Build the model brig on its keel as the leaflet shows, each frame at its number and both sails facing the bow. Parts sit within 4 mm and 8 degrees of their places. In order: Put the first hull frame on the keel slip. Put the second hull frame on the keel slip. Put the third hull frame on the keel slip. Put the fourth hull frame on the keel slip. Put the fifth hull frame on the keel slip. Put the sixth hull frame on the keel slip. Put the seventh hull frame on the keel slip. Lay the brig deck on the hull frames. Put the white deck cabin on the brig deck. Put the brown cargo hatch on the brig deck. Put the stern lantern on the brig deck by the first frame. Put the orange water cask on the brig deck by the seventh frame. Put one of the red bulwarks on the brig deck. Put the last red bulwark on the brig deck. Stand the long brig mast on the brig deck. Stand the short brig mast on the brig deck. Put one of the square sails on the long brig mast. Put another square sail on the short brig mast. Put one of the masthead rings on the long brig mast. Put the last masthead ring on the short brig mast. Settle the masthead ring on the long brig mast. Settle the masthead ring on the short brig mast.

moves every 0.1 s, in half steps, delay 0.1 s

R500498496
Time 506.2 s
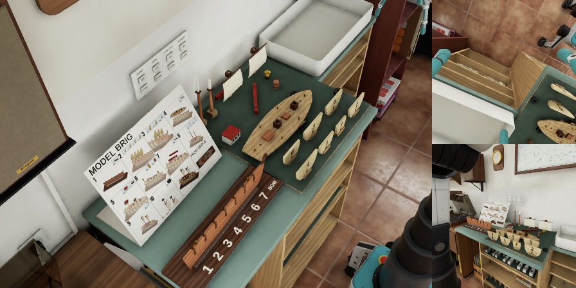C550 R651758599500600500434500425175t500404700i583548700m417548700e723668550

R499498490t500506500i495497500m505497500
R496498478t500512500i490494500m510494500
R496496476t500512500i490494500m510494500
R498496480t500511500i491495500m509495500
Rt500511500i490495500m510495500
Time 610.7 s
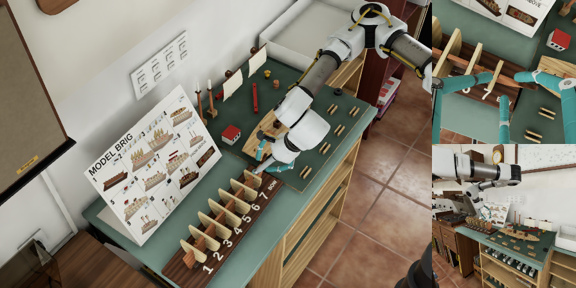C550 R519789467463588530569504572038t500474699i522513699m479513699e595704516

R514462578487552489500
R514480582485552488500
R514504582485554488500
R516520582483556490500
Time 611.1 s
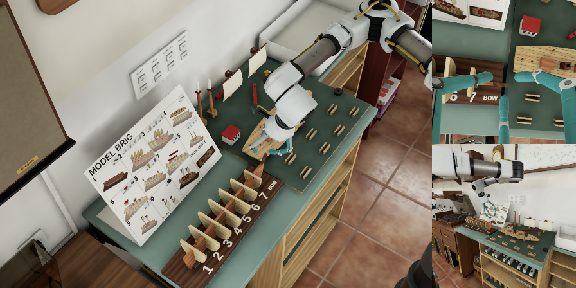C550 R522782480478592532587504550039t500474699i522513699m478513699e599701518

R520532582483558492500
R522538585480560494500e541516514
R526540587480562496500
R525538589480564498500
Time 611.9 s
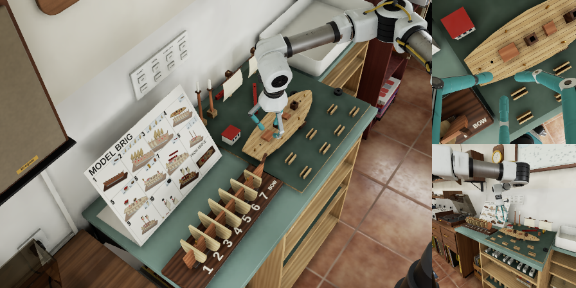C550 R530794508501599516599501483039t500474699i522513699m478513699e612707523

R530548601481560506500
R530550599483554508500
R528542585487544507500
R524532567491532505500
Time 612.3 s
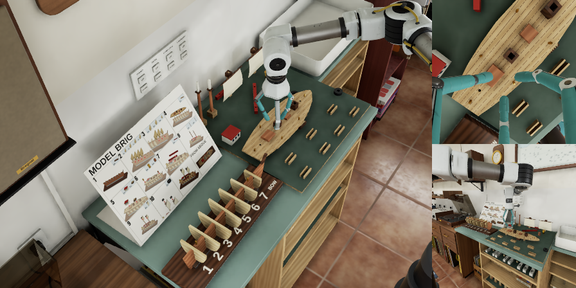C550 R534802523503600504587500451039t500474699i522513699m478513699e620710524

R514518538496518504500
R506508517
hold
hold
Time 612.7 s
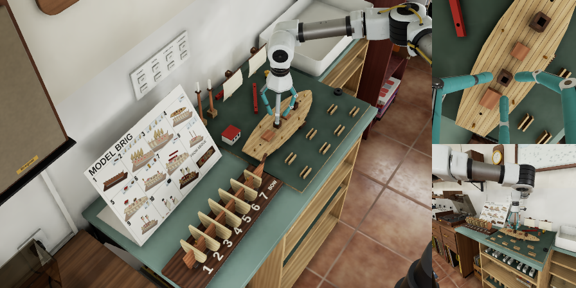C550 R537807532500600500579500439039t500474699i522513699m478513699e623712525

hold
R500506496
R500516496500502502500
R500528496
R500534496
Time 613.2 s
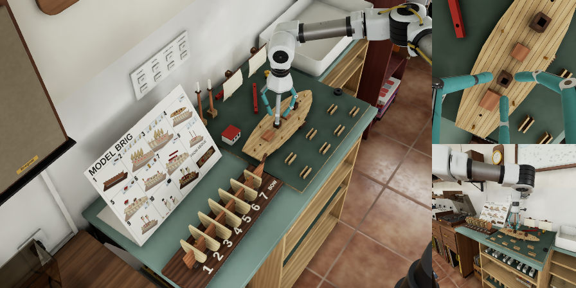C550 R537809532500600500579500439039t500474699i522513699m478513699e623713524

R500532496
R500526496
R500514496
hold
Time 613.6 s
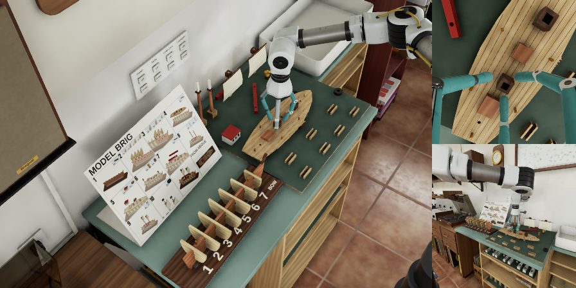C550 R537814532500600500579500438039t500474699i522513699m478513699e622715524

hold
Rt500502500i498498500m502499500
Rt500508500i493496500m507496500
Rt500511500i490494500m510494500
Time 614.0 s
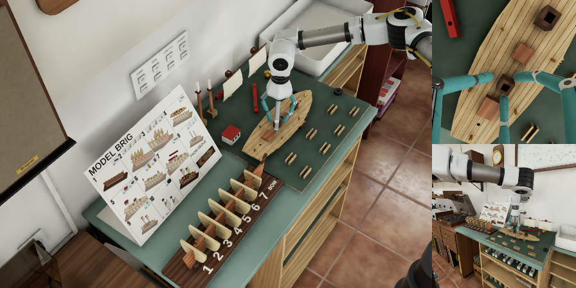C550 R537815532499600500579500438036t500475699i521512699m479512699e622715524

Rt500501500i497499500m502499500
Rt500506498i490494496m509495497
Rt500513495i480489491m519490492
Rt500519493i474485488m526486488
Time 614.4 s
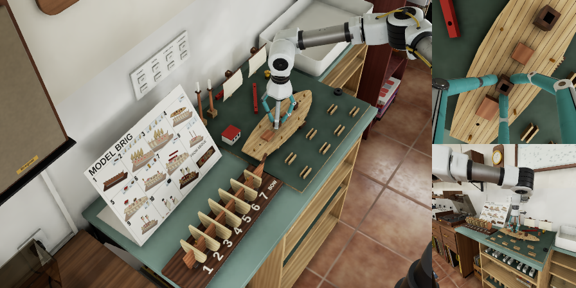C550 R537815532500600500579500438021t500484698i515507699m484508699e622715524

Ri474487489
Rt500513495i474489489m526488489
R500490498i474490489
R500484498e498490502
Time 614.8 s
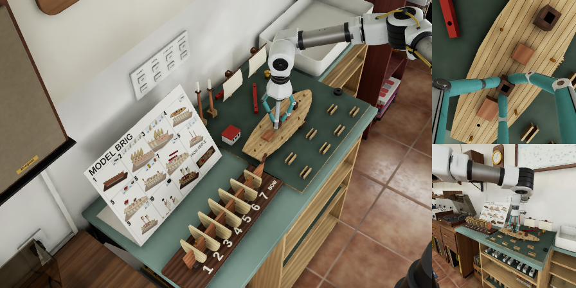C550 R537815532500600500579500438016t500488696i514505698m485506698e622715524

R500474498i474491489
R502466496
R502460496
R502458498
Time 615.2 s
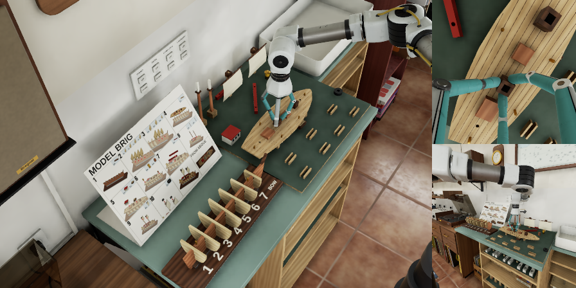C550 R537810532499600500579500438016t500488696i514506698m485506698e623712525

R502468498i473491489m527490489
hold
hold
hold
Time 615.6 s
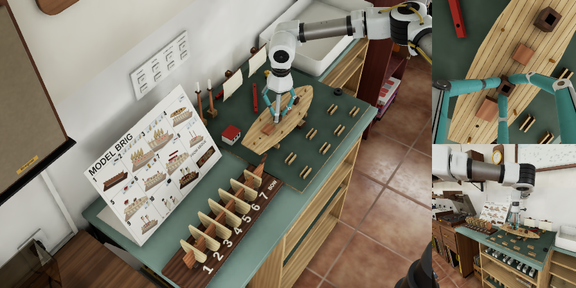C550 R537807532499600500579500438016t500488696i514506698m485506698e624711525

hold
R484486482500500498500
R465476466t500511497i472492489m528491489
R439460444500498498500
R425452428
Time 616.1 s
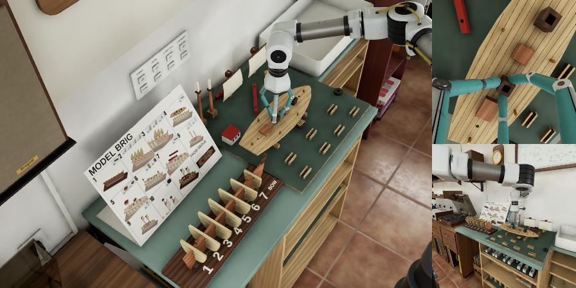C550 R534805529500600499579500438016t500489696i514506698m485507698e622711524

R416442417500498498500
R412438411500498496500
R413434407t500510496i471492488
R413434403500498496500
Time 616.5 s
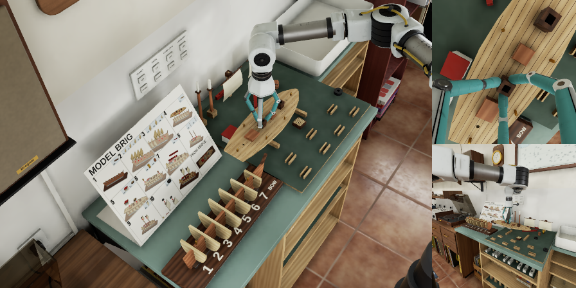C550 R518795515502600499579498439016t500489697i514507698m485507698e605710520

R418438397
R422442394500498498500m529491489
R429450386500496498500
R433456381500496498500e414484451
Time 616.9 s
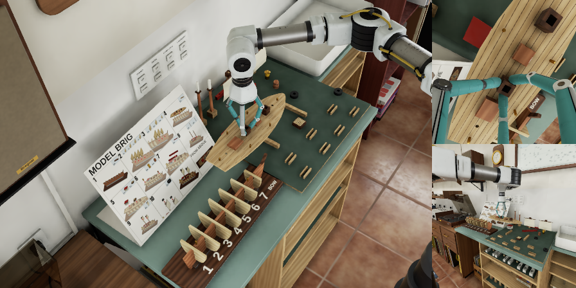C550 R507787500503600499580497440016t500489696i514507698m485507698e594708516

R440464374500496496500e415486445
R447468370t500508497i470492487m530491488e419488444
R453472367e423492442
R457476363498498498500i470492488e429494441
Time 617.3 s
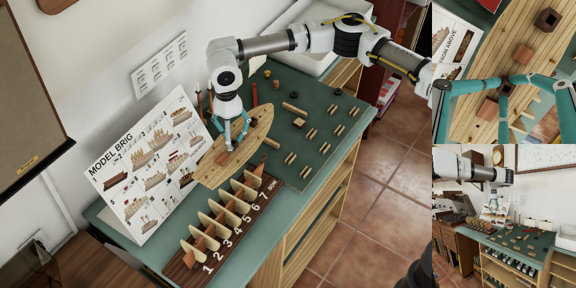C550 R496781478505600500581496442016t500489696i514507698m485507698e577705505

R463480362i471492488m529492488
R466486360
R470494360t500508498i470492488
R474504361t500507498m530492488
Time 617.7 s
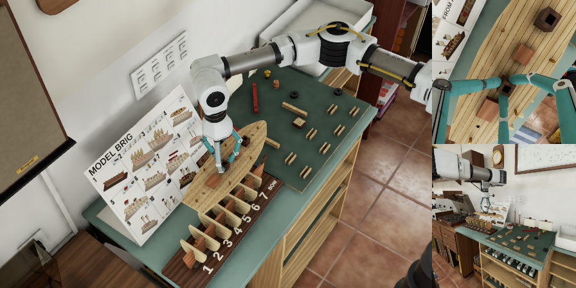C550 R490779455506600499582494442016t500489696i514507698m485508698e566704494

R479516367
R482526378m529492488
R488530400i470493487
R493528425
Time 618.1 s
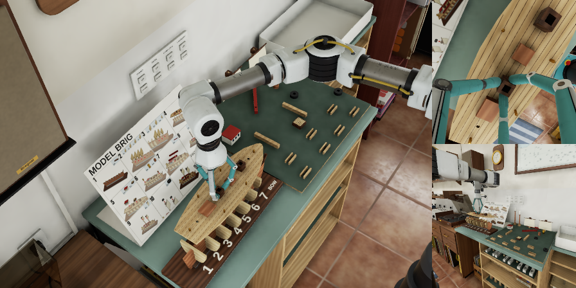C550 R486783435506600499582494442016t500489697i514507698m485508698e557707483

R496520455m530492488
R500508478t500507498
hold
hold
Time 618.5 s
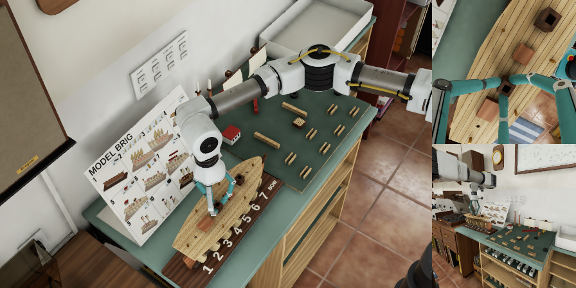C550 R486786430506600499582494442016t500489697i514507698m485508698e556708480

Rt500506498m530493488
Ri470494488
hold
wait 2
R502506498502502500500
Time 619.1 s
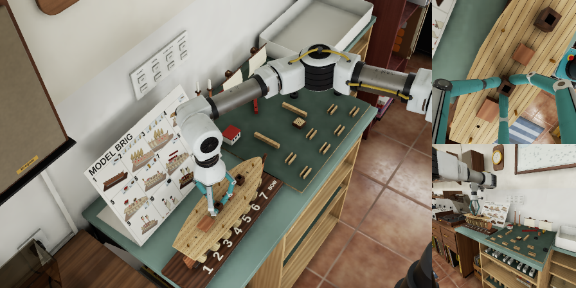C550 R486786430506600499582494442016t500489697i514507698m485508698e556708480

R502514498504502502500
R502518498t500505498
R502516496
R502512498
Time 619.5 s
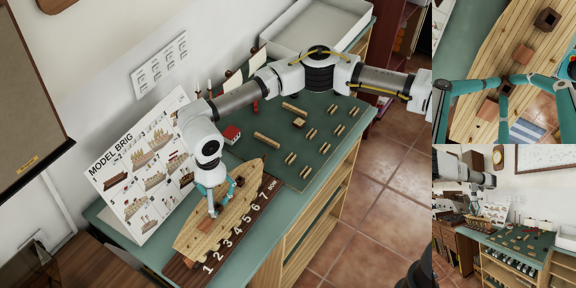C550 R486788430505600500581496442017t500489697i514507698m485508698e556709480

R502510498i469495487
R502510498
R500510496m530494488
R500512496
